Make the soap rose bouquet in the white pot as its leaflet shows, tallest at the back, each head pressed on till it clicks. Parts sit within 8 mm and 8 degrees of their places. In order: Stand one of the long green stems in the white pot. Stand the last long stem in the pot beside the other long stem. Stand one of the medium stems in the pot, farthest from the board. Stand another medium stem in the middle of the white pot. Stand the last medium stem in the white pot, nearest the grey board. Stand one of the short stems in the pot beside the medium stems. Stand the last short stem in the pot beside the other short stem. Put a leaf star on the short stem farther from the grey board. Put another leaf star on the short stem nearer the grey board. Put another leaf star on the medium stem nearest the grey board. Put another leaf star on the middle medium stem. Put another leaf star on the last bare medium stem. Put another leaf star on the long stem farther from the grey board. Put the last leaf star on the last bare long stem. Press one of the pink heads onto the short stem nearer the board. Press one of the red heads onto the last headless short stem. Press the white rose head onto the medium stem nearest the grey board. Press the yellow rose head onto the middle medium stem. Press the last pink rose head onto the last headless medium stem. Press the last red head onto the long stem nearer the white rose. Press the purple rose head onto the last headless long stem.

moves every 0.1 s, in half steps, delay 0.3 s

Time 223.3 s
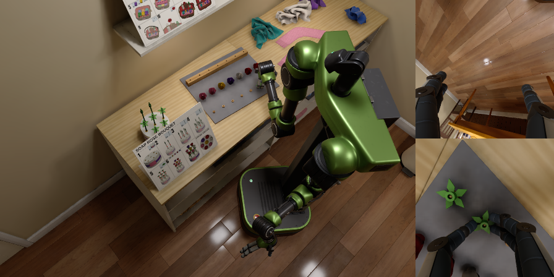C562 R584878549500600497488497401020t500478646i512515647m488515647e602846453 L561889300470588463594533501126t500575645i512426647m488426647e630843373

Rt500521491i500484493m500483493
Rt500511495i500490496m500489496
Rt500512495
Rt500513494i500489495m500488495
Ri500488495
Rt500514493m500487494
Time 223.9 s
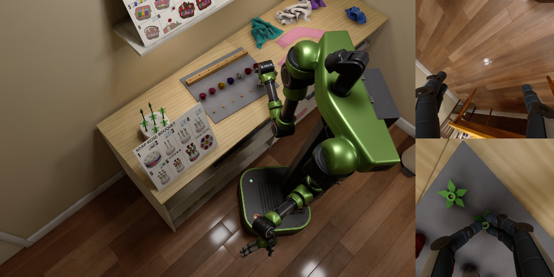C562 R584877549500600498488498401004t500488642i512509645m488509645e602846453 L561889300470588463594533501126t500575645i512426647m488426647e630843373

R500504500
hold
R500498500
R500486500
R500476500
R499466498
R490466493500496500500
R475466486500490500500
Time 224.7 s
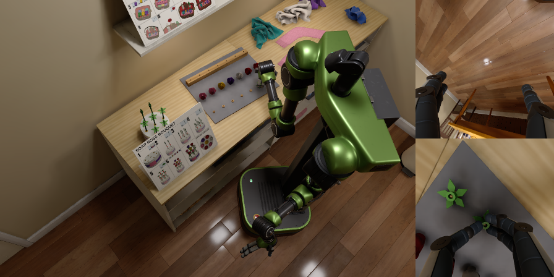C562 R584876549500600497488497401003t500489642i512509645m488509645e602846454 L561889300470588463594533501126t500575645i512426647m488426647e630843373

R448466473500484500500
R421466459500478500500
R397464446500476500500
R385464440500476500500
R381462438500476500500
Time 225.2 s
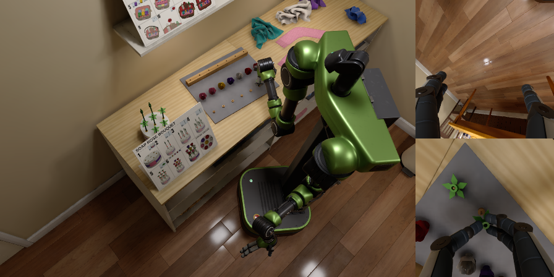C562 R578869546500600498494498400003t500489642i512509645m488509645e603847455 L561889300470588463594533501126t500575645i512426647m488426647e630843373

R380462436498478501500
R378460437498478501500
R377460436500476503500
R377462436500476503500
R377462436498476501500
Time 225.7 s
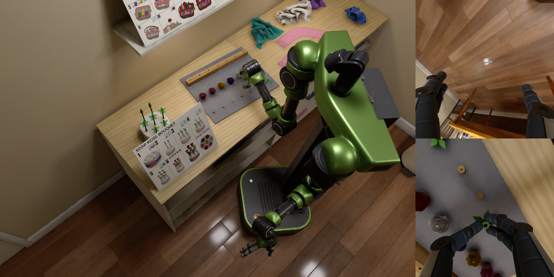C562 R554861534501600498512498401003t500489642i512509645m488509645e603847461 L561889300470588463594533501126t500575645i512426647m488426647e630843373

R377460436498476501500
R377460436498476501500
R378460437498476501500
R378460437497476502500
R378460437498478501500
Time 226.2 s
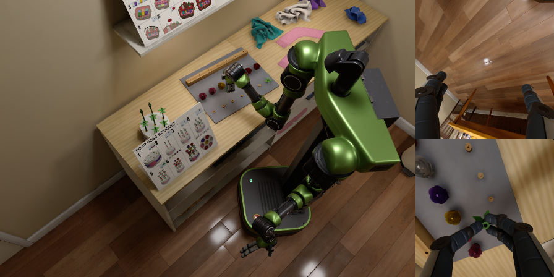C562 R527853520502600499529499404003t500489642i512509645m488509645e591847470 L561889300470588463594533501126t500575645i512426647m488426647e630843373

R378460437500478503500
R380460436500476503500
R380460436500476503500
R380460436498476501500
R380460436498476501500
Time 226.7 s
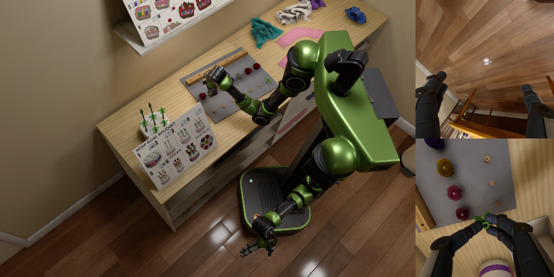C562 R504846508502600499543498410003t500489642i512509645m488509645e574844473 L561889300470588463594533501126t500575645i512426647m488426647e630843373

R380458436498476501500
R380460436500476503500
R380460436500478503500
R378464437500478503500
R377466439500476503500
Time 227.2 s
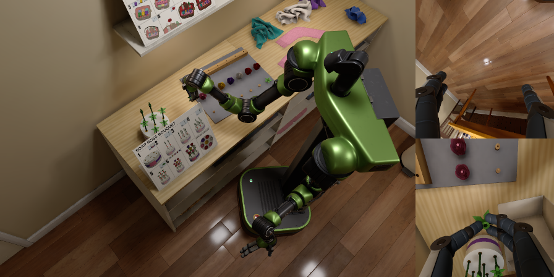C562 R475837493502600499560498420003t500489642i512509645m488509645e549833471 L561889300470588463594533501126t500575645i512426647m488426647e630843373

R377470439501476502500
R376474441501476502500
R375478443500478503500
R376484444500476503500
R377486446500478503500
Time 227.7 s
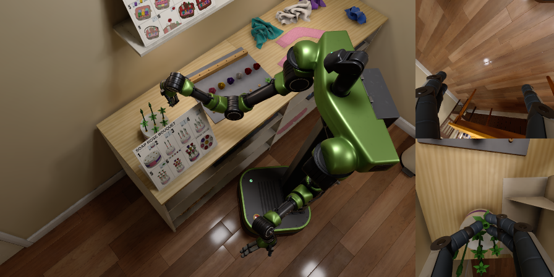C562 R451830481502600499572498430003t500489642i512509645m488509645e534822468 L561889300470588463594533501126t500575645i512426647m488426647e630843373

R390490454500478503500
R411494463500480503500
R438496476500484503500
R462498485500488503500
R481498494500492503500
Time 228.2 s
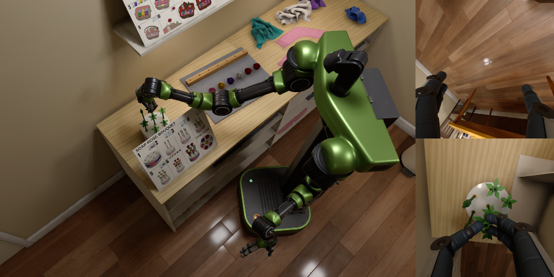C562 R422827469503600500583498445003t500489642i512509645m488509645e516798462 L561889300470588463594533501126t500575645i512426647m488426647e630843373

hold
R500500500500498503500
hold
hold
R503498500
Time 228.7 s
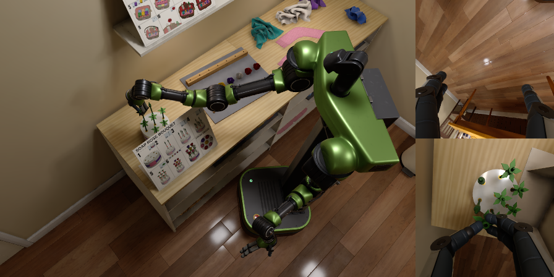C562 R415827466502600500587498451003t500489642i512509645m488509645e513792461 L561889300470588463594533501126t500575645i512426647m488426647e630843373

hold
hold
hold
hold
hold
R504498499
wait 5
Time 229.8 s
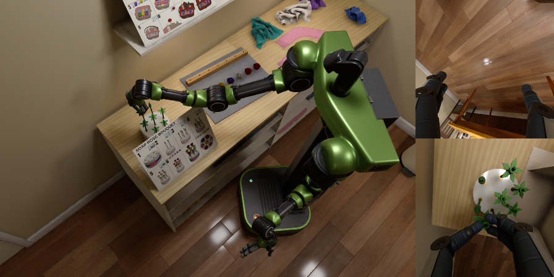C562 R415827466501600500587499451003t500489642i512509645m488509645e513793462 L561889300470588463594533501126t500575645i512426647m488426647e630843373

hold
R502496503
R501496509
R502496513
R501498514
R501496514
R501496514499500498500
R501496514
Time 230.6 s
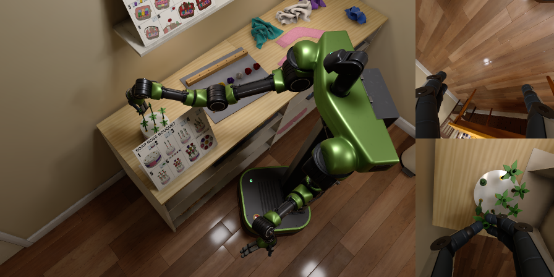C562 R415827467501600500587499451003t500489642i512509645m488509645e513793462 L561889300470588463594533501126t500575645i512426647m488426647e630843373

R501498514
R501498514
R501500514498500501500
R501502512
R502506506
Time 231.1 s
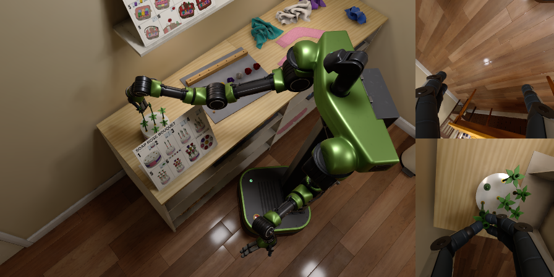C562 R414827470502600499587498451003t500489642i512509645m488509645e513791464 L561889300470588463594533501126t500575645i512426647m488426647e630843373

R501510502
R503512500
R503512500
R503512500
R503514500
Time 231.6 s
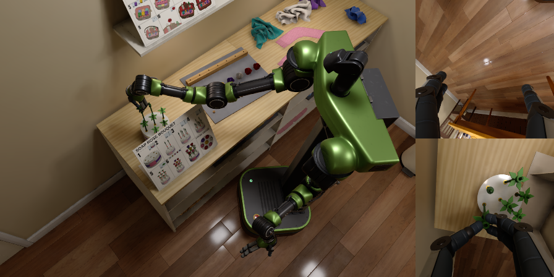C562 R414828472502600498587498451003t500489642i512509645m488509645e513792465 L561889300470588463594533501126t500575645i512426647m488426647e630843373

R504514499
R504514499
R504512499
R503510500
hold
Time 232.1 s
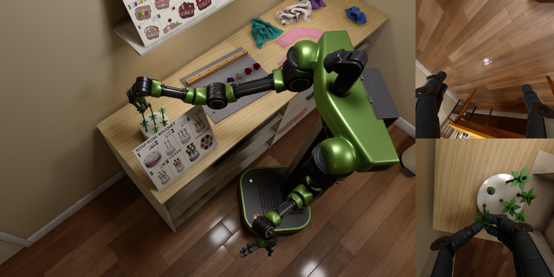C562 R414831472502600498587498451003t500489642i512509645m488509645e513793465 L561889300470588463594533501126t500575645i512426647m488426647e630843373

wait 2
Rt500514494i500488494
Rt500508497i500494496m500493496
Rt500496502i500506500m500505500
Rt500487503i500514501m500514501
Rt500485504i500514502m500514502
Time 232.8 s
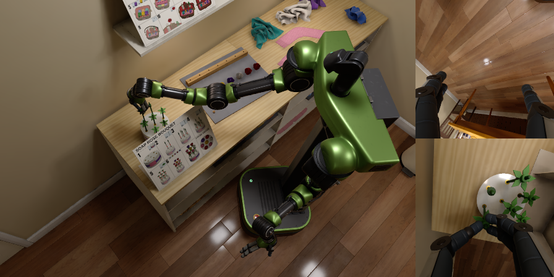C562 R414833472502600498587498451003t500489642i512509645m488509645e514793465 L561889300470588463594533501126t500575645i512426647m488426647e630843373

Rt500487503i500514502m500514502
Rt500495501i500509501m500510501
Rt500499500i500502500m500502500
Ri500498500
Rt500501500m500497500
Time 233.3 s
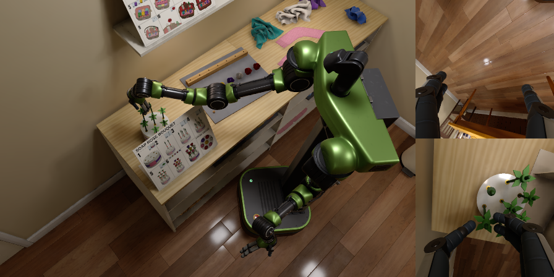C562 R414833472502600498587498451033t500474646i512525647m488525647e514793465 L561889300470588463594533501126t500575645i512426647m488426647e630843373

hold
hold
R503494500
R503476500
R508458504
R529454523500510500500
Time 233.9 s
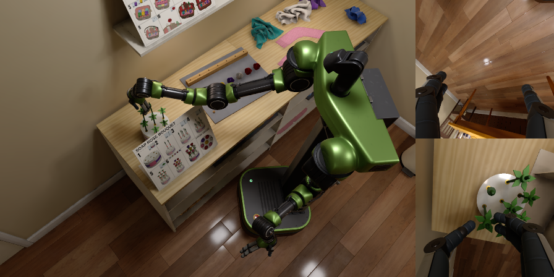C562 R414833472502600498587498451032t500475646i512524647m488524647e514793465 L561889300470588463594533501126t500575645i512426647m488426647e630843373

R558464547500522500500
R586480568500534500500
R605492580500538500500
R616504582500540497500
R620512581500540497500
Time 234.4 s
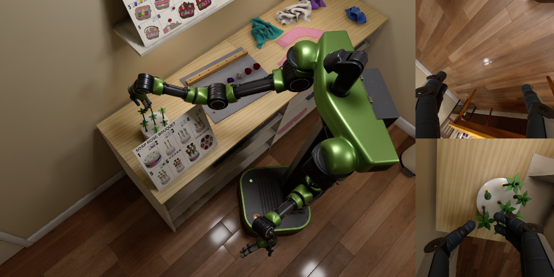C562 R419826477501600498584498445032t500475646i512524647m488524647e517799468 L561889300470588463594533501126t500575645i512426647m488426647e630843373

R622518577500540497500
R623522574500540497500
R625528570500542497500
R627532566500542497500
R627536563499542498500
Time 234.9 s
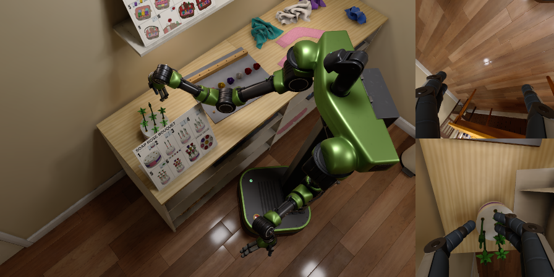C562 R441827492500600498567498425032t500475646i512524647m488524647e527814473 L561889300470588463594533501126t500575645i512426647m488426647e630843373

R628536561499540498500
R627538559500540497500
R627540559500540497500
R627540559500542497500
R627540559500542497500
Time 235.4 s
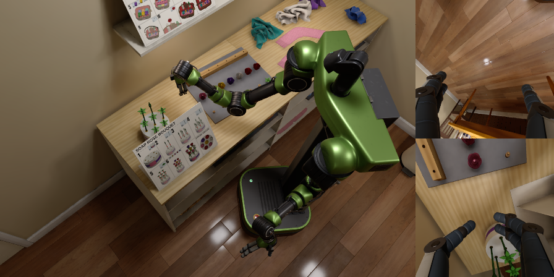C562 R467834506500600497541498409032t500475646i512524647m488524647e543828477 L561889300470588463594533501126t500575645i512426647m488426647e630843373

R627538559500540497500
R627538559502540499500
R627538559502540499500
R625538557500540500500
R625538557499540498500
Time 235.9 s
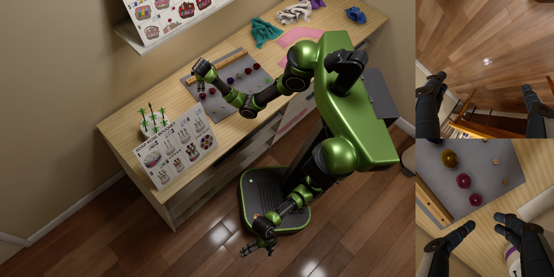C562 R496843520500600497510497400032t500475646i512524647m488524647e564840480 L561889300470588463594533501126t500575645i512426647m488426647e630843373

R625538557499540498500
R625538557500540497500
R625538557502540499500
R627536556502540499500
R629534555502540499500
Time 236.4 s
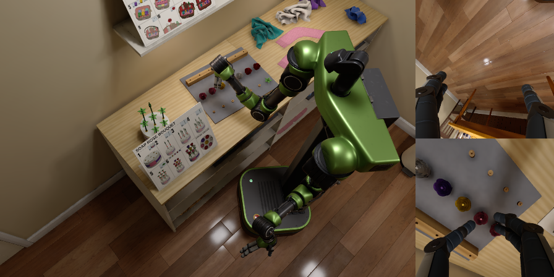C562 R520851531499600497483497402032t500475646i512524647m488524647e578844479 L561889300470588463594533501126t500575645i512426647m488426647e630843373

R629532555502540499500
R629530555500540497500
R629528552500540497500
R631526551500540497500
R631524551502540499500
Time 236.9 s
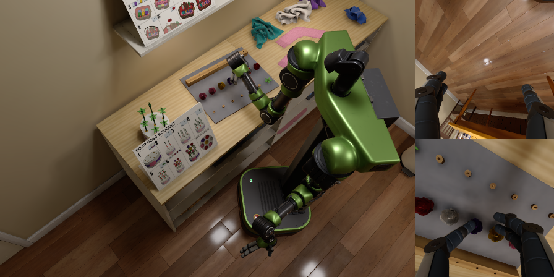C562 R547859544498600497455497411032t500475646i512524647m488524647e590846475 L561889300470588463594533501126t500575645i512426647m488426647e630843373

R632522550502540499500
R630520549502540499500
R623520547500538497500
R603516539500536497500
R580512529500530497500
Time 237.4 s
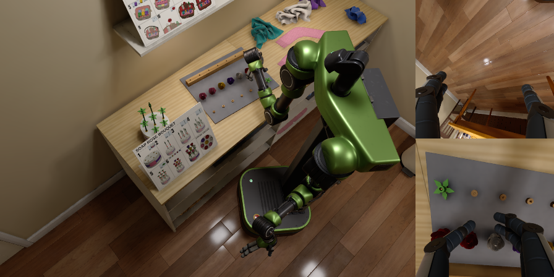C562 R578865556498600498428497430032t500475646i512524647m488524647e596847474 L561889300470588463594533501126t500575645i512426647m488426647e630843373

R553506519502526499500
R531502512502520499500
R514500505
R506500501
hold
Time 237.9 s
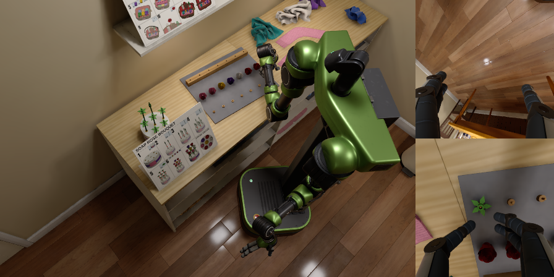C562 R595868563498600498415497448032t500475646i512524647m488524647e597847477 L561889300470588463594533501126t500575645i512426647m488426647e630843373

hold
hold
hold
R499500498
hold
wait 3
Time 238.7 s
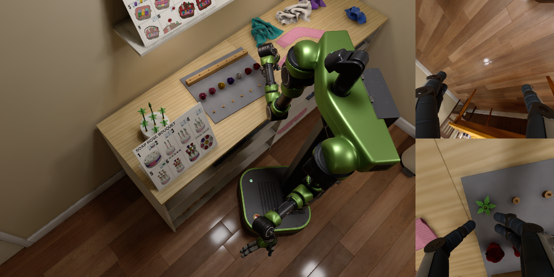C562 R597868564498600499412498452032t500475646i512524647m488524647e597846478 L561889300470588463594533501126t500575645i512426647m488426647e630843373

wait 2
R505508489
R509518481
R511530475
R511536475500502500500
R509538481
R505536489
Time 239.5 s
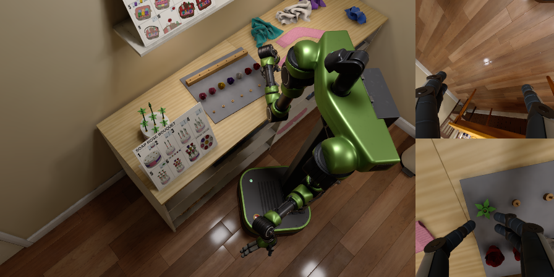C562 R598870562498600499412498452032t500475646i512524647m488524647e597847476 L561889300470588463594533501126t500575645i512426647m488426647e630843373

R501526494
R500514497
hold
hold
hold
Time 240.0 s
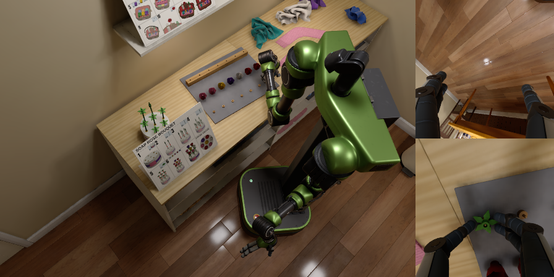C562 R599878559498600499412498453032t500475646i512524647m488524647e598847470 L561889300470588463594533501126t500575645i512426647m488426647e630843373

Rt500505500i500495500m500494500
hold
Rt500505500i500495500m500494500
Rt500505500i500495500m500494500
Rt500501500i500495500m500494500
Ri500494500m500494500
Rt500500499i500493499m500492499
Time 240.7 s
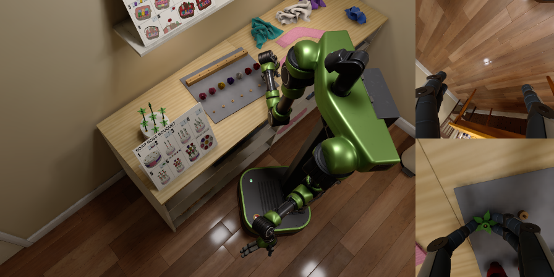C562 R599878559498600499412498453022t500479646i512519647m488519647e598847470 L561889300470588463594533501126t500575645i512426647m488426647e630843373

Ri500493499m500492499
Ri500493499m500497499
Ri500493499
Rt500505498i500495498m500493497
Rt500514495i500489495m500486495
Rt500522491i500482492m500480492
Rt500524490i500480491m500478491
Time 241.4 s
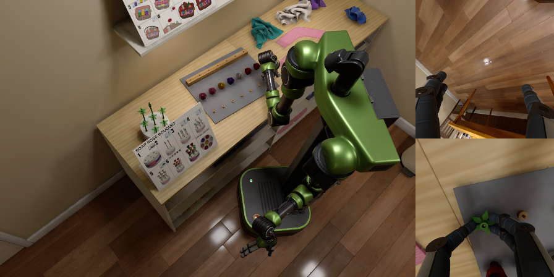C562 R599878559498600499412498453020t500477646i512515648m488515648e598847470 L561889300470588463594533501126t500575645i512426647m488426647e630843373

Rt500520492i500481492m500479491
Rt500512495i500489495m500487494
Ri500488495
Rt500514494m500486494
hold
hold
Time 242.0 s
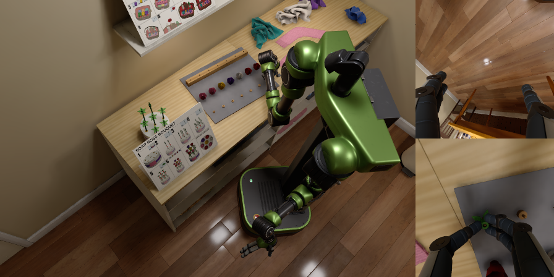C562 R599877559498600499412498453003t500487642i512508645m488507645e598847470 L561889300470588463594533501126t500575645i512426647m488426647e630843373

R500494500
R500482500
R500472500
R496466498500498500500
R484468492500488500500
R467470485500478500500
R437476474500470500500
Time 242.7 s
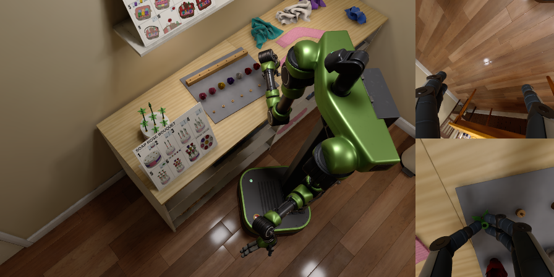C562 R599875559498600499412498453003t500487642i512507645m488507646e598847471 L561889300470588463594533501126t500575645i512426647m488426647e630843373

R411478466500464500500
R390478456500460500500
R380476453498460501500
R376474449500460503500
R376472449500460503500
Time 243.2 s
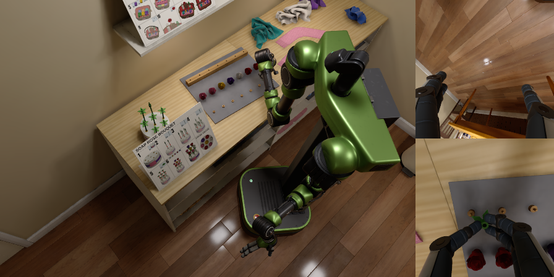C562 R589869555499600499420498440003t500487642i512507645m488507646e598847470 L561889300470588463594533501126t500575645i512426647m488426647e630843373

R377470446500458503500
R379470445498458501500
R379468442498460501500
R379466442500460503500
R381462441500460503500
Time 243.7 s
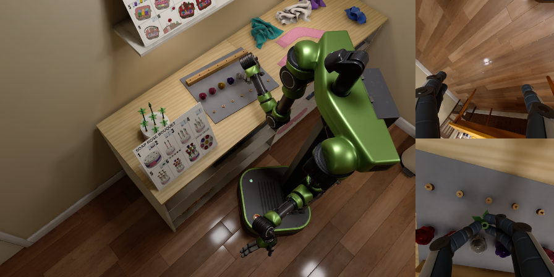C562 R563864545499600499441499419003t500487642i512507645m488507646e597847469 L561889300470588463594533501126t500575645i512426647m488426647e630843373

R382462440500460503500
R384460438498460501500
R384458438498460501500
R385458437498458501500
R385458437498458501500
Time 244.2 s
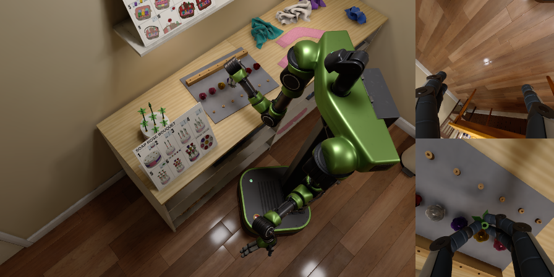C562 R535856532500600499471499404003t500487642i512507645m488507646e587846473 L561889300470588463594533501126t500575645i512426647m488426647e630843373

R385458437500460503500
R385458437500460503500
R385458437500460503500
R387456436498460501500
R387456436498460501500
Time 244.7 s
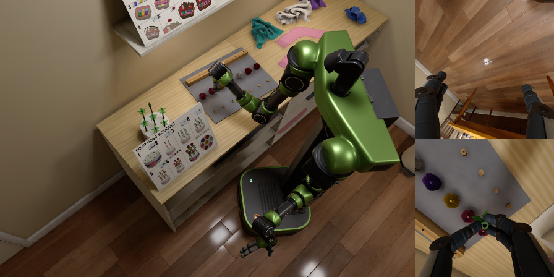C562 R510847518500600499501499400003t500487642i512507645m488507646e572843476 L561889300470588463594533501126t500575645i512426647m488426647e630843373

R387456436498460501500
R385458437501460502500
R385458437501460502500
R384462438500460503500
R384464438500458503500
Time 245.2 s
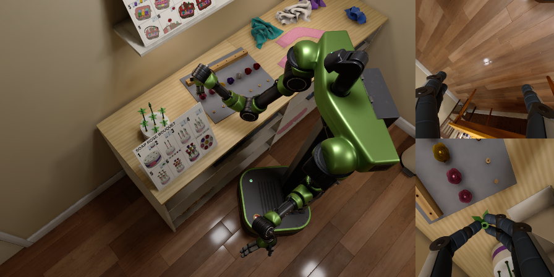C562 R485838505501600498530498405003t500487642i512507645m488507646e554835475 L561889300470588463594533501126t500575645i512426647m488426647e630843373

R383468441500460503500
R383470441500460503500
R381474441500460503500
R379476442500460503500
R381480445500460503500
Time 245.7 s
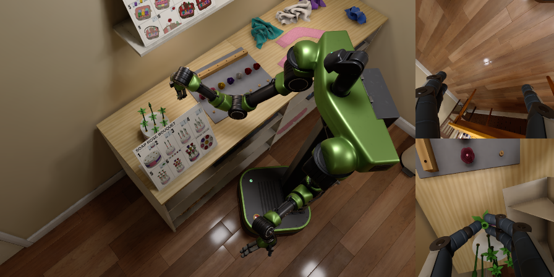C562 R462832493501600499555498416003t500487642i512507645m488507646e540827472 L561889300470588463594533501126t500575645i512426647m488426647e630843373

R389484449500462503500
R409490460500466503500
R432494470500470503500
R455496483500474503500
R474498492500480503500
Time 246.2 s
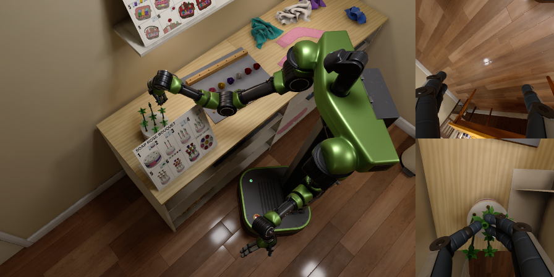C562 R434827480502600499579498438003t500487642i512507645m488507646e523809467 L561889300470588463594533501126t500575645i512426647m488426647e630843373

R488498497
hold
hold
hold
hold
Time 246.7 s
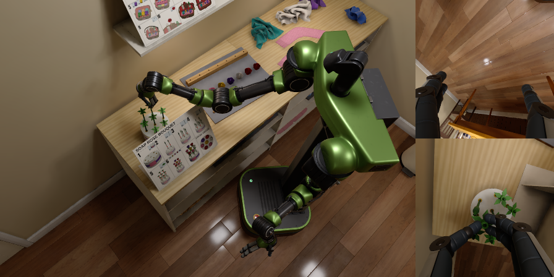C562 R426826477502600499587498451003t500487642i512507645m488507646e520805467 L561889300470588463594533501126t500575645i512426647m488426647e630843373

hold
R506498501
hold
hold
hold
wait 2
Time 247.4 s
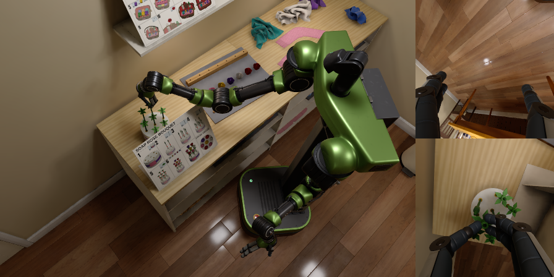C562 R426826477501600499587499451003t500487642i512507645m488507646e520805467 L561889300470588463594533501126t500575645i512426647m488426647e630843373

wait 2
R501498502
R500498507
R500498510
R499498513501498502500
R498498514
R498498514
R498498514500500503500
R497498512
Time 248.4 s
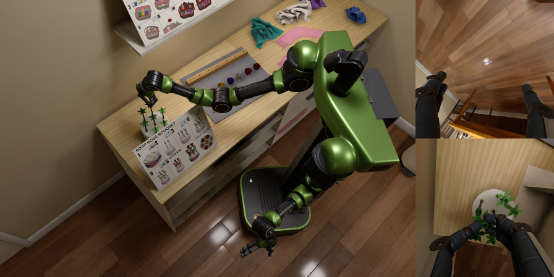C562 R425826478501600500587499451003t500487642i512507645m488507646e520805468 L561889300470588463594533501126t500575645i512426647m488426647e630843373

R498500511
R499502508
R500506507
R501508504
R503512500
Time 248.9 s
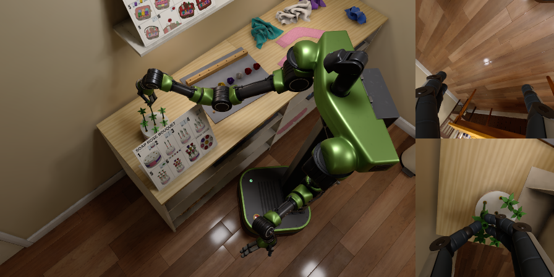C562 R424827481499600499588500452003t500487642i512507645m488507646e520804469 L561889300470588463594533501126t500575645i512426647m488426647e630843373

R504512499
R504512499
R506512501
R506512501
R507512500
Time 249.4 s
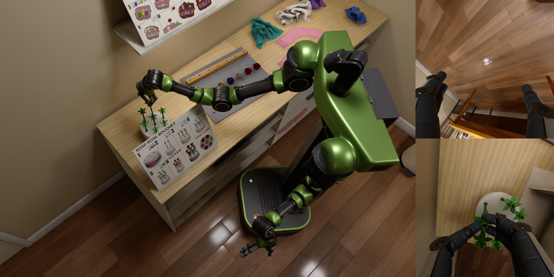C562 R424829482499600499588500452003t500487642i512507645m488507646e521805470 L561889300470588463594533501126t500575645i512426647m488426647e630843373

R507512500
R507512500
hold
R504504499
hold
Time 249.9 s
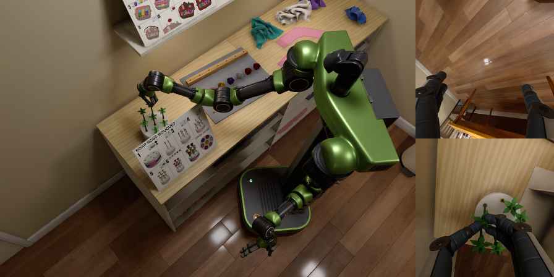C562 R425832482499600499588500452003t500487642i512507645m488507646e522807470 L561889300470588463594533501126t500575645i512426647m488426647e630843373

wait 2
Ri500488494m500486493
Rt500506497i500497497m500496496
Rt500490502i500514501m500514501
Rt500479503i500523502m500525501
Rt500475503i500523502m500524502
R503500500t500483502i500523501m500524501
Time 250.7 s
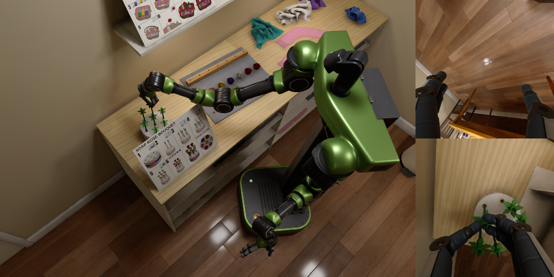C562 R426833482499600499588500452003t500487642i512508645m488507645e522808470 L561889300470588463594533501126t500575645i512426647m488426647e630843373

Rt500493500i500511500m500511500
Rt500499500i500505500m500504500
hold
Ri500499500
Rm500499500
